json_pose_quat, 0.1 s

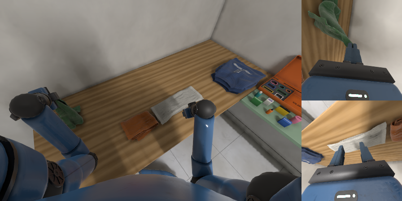R 463 -198 962, 44 -1 -90, -27 95 -14, 48. L 423 484 1113, 61 43 -66, 54 38 75, 3. Base. Head 3 54. Camera 103 4 1572, 58 3 -81, 5 -100 0
{"right": {"position": [0.463, -0.198, 0.962], "rotation": [0.222, -0.149, 0.963, -0.037], "gripper": 0.048}, "left": {"position": [0.423, 0.484, 1.113], "rotation": [0.189, 0.420, 0.810, 0.364], "gripper": 0.003}, "base": [0.000, 0.000, 0.000], "head": [0.051, 0.950]}

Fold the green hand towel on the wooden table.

{"right": {"position": [0.463, -0.198, 0.972]}, "left": {"position": [0.424, 0.484, 1.123], "rotation": [0.189, 0.420, 0.809, 0.365], "gripper": 0.001}, "head": [0.050, 0.950]}
